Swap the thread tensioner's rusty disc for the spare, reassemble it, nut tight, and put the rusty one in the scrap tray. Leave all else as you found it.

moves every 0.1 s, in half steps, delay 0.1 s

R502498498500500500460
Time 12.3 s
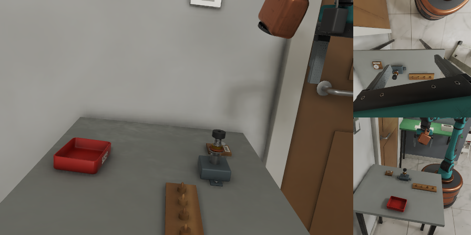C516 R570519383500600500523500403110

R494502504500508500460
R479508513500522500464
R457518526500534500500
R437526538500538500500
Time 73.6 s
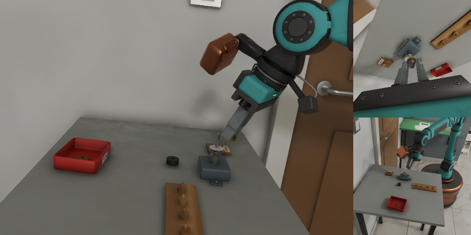C516 R532548404465590524444500417020

R481492529
R491504516
R498506504
R502502500500500500500
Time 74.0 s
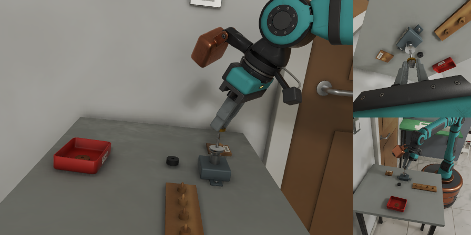C516 R529548408464590525443500418020

R502498498
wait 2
R502498498
R502500498
R502502498
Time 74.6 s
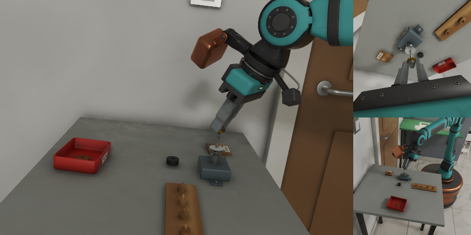C516 R529548408464590525443500418020

R502504498
R504506498
R504510500
R504516500
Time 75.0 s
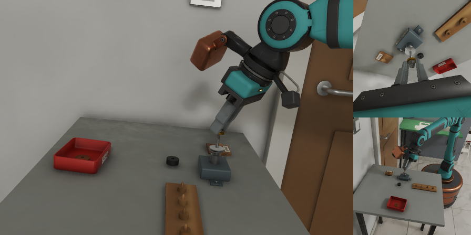C516 R529550408464590525443500418020

R502522498
R502524498
R502524498
R502518498
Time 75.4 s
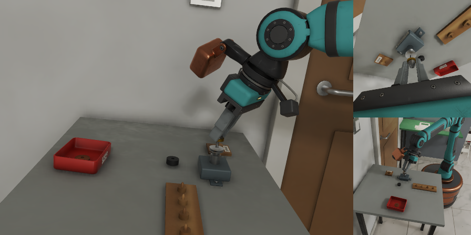C516 R529554408464590525443500418020

R502512498500500500513
hold
R502500500
hold
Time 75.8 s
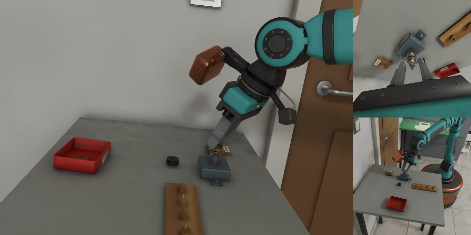C516 R529557408464590525443500418033

hold
hold
R502480498
R502464498500498500509
R498458498496488494500
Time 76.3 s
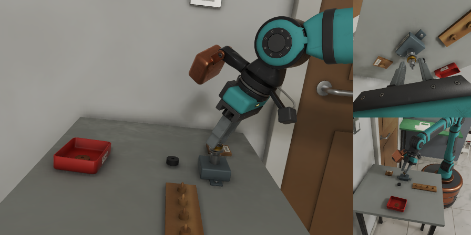C516 R529555408465590525443500418033

R492466498492476488500
R480482501491468484500
R468496505491466482500
R456510508491466480500
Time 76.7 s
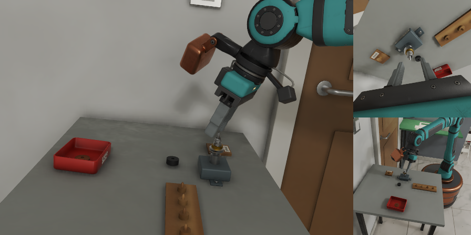C516 R525550408469594515458500409042

R448524510491466480500
R444534512493466480500
R447536514495464480500
R454538512497464480500
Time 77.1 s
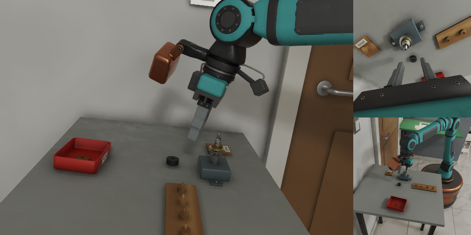C516 R515556410481598504479500402042

R462536511497464480500
R472534507499466480500
R482528505499468480500
R492524502501472482500
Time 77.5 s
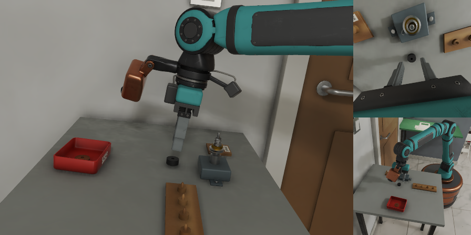C516 R509563412492600500499500400042

R498518500501478486500
R502510500500486492500
hold
hold
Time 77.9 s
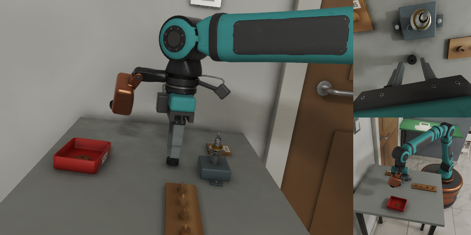C516 R508566413500600500513500401042

hold
hold
R502512498
R502526498
R502532498
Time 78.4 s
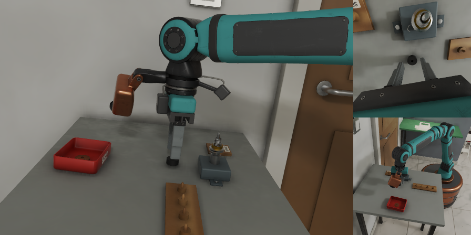C516 R508567413500600500513500401042

R502524498
R502512498
hold
hold
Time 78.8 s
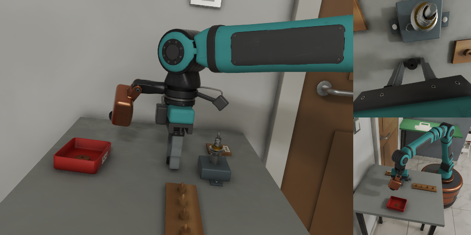C516 R508572413500600500513500401042

R502496498500500500460
R502496498500500500460
R502496500500500500465
hold
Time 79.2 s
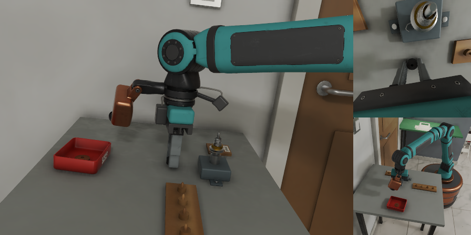C516 R508572413500600500513500401026

hold
hold
R504478498502484500500
R508456496502470500500
